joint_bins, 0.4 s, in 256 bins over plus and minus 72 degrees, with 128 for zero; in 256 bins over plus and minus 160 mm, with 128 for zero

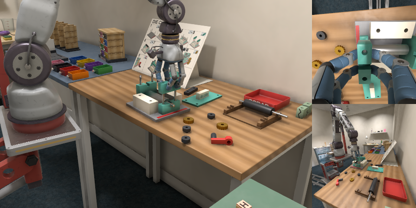R joints 12 19 122 1 39 -110, 729 -87 937, 1 1 -100, -14 99 1, 17, tips 18 -15 146, 18 18 146, -18 17 146, -18 -16 146. Torso joints 383. Base. Camera 182 -938 1279, 46 80 -38, 87 -50 0

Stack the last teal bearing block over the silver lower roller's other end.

128 134 131 128 119 128 4 128 128 128 128 128 128 128 128 128 128 128 128 128 128 128 128
